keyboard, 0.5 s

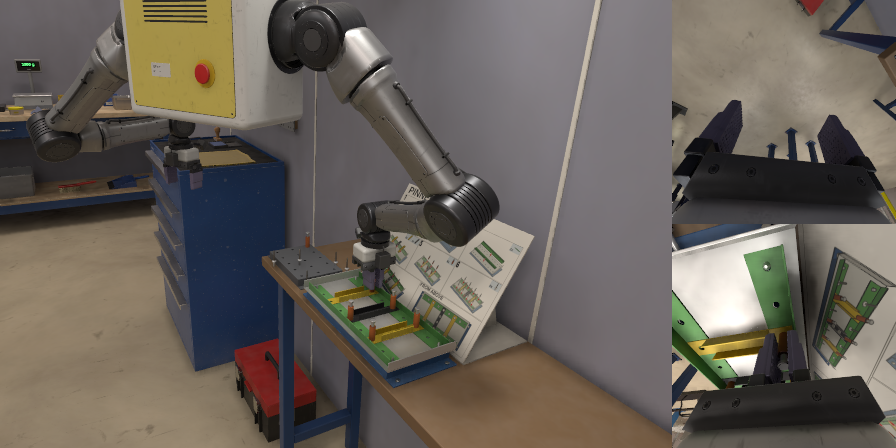R 110 563 1097, 0 100 0, 88 -1 48, 12. L -445 415 1427, 0 100 0, 86 0 -52, 94. Base. Camera 625, 1 35 94, 100 -3 0

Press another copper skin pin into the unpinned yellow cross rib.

R> w1 z12
